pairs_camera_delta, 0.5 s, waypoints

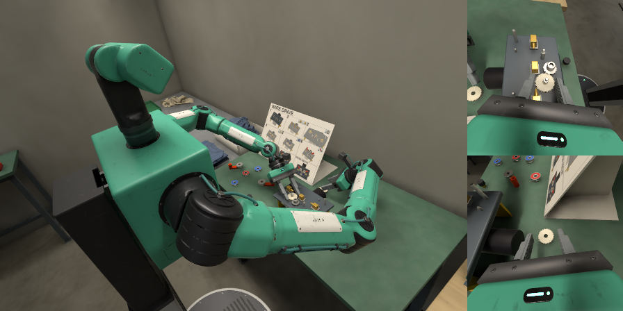R 417 126 1115, -43 32 84, 66 -52 54, 51. L 239 161 1033, 40 89 -23, -91 35 -22, 43. Base. Camera 851, -18 -81 -56

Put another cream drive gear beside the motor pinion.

R: position x=-5 y=+11 z=+15 | L: position x=-5 y=-24 z=-17 rotation rx=-0.3 ry=+0.1 rz=+0.0 | base forward=+0 left=-1 turn_left=+0.0
